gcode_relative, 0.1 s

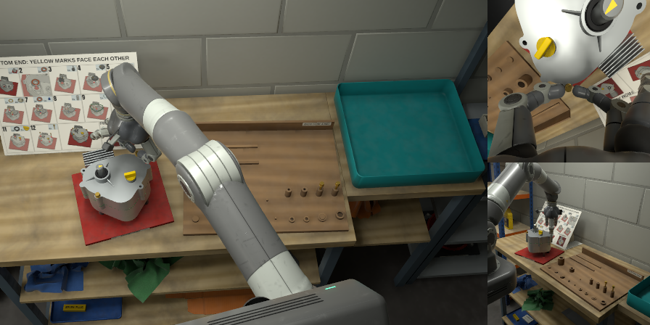R 719 290 167, -1 0 -100, 72 69 0, 12, tips 0 -19 158, 30 125 157, 0 17 160, -30 125 156. Base. Camera -160 240 1441, 52 -15 -84, -21 -98 4

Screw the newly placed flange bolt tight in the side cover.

G91 G1 X0.0 Y0.0 Z0.0 A0.0 B0.0 C0.0 S4.4
M100 (thumb) 0.0 4.6 0.0
M100 (middle) 0.0 -4.4 0.1
